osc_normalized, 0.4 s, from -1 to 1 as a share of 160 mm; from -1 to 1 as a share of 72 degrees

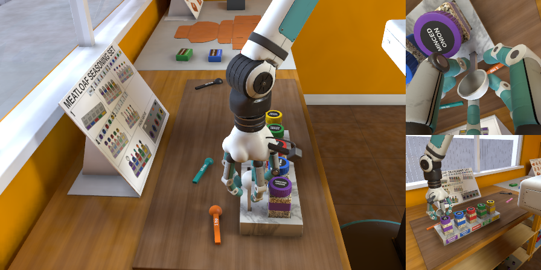R 523 320 114, 0 0 -100, 100 5 0, 30, tips 0 -20 147, 33 -10 147, 15 21 147, -13 19 146, -33 -11 146. Base. Camera 536 989 660, 10 -84 -53, -99 -9 -4

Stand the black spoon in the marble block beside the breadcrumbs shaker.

[-0.037, -0.001, 0.313, 0.000, 0.000, 0.000, 0.54, 0.000, 0.000, 0.000, 0.000, 0.000, 0.000, 0.012, 0.017, 0.000, -0.014, 0.017, 0.000, 0.000, 0.000, 0.000, 0.000, 0.000, 0.000]
